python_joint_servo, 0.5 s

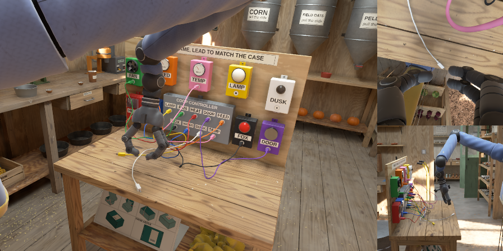R joints 114 30 -126 121 -66 21 -114, 573 -162 106, -26 -7 -96, 31 -95 -1, 30, tips 0 -27 159, 15 26 160, -15 26 160. Torso joints 722. Base. Camera -8 -683 542, 80 48 -37, 54 -84 8
arm.servo_j([1.997, 0.527, -2.201, 2.105, -1.145, 0.375, -1.987])
arm.gripper.move(0.030)
arm.move_thumb(0.000, -0.027, 0.159)
arm.move_index(0.015, 0.026, 0.160)
arm.move_middle(-0.015, 0.026, 0.160)
torso.move(0.722)
base.move(0.000, 0.000, 0.000)

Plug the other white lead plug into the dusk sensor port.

arm.servo_j([1.932, 0.414, -2.267, 2.176, -1.134, 0.179, -2.365])
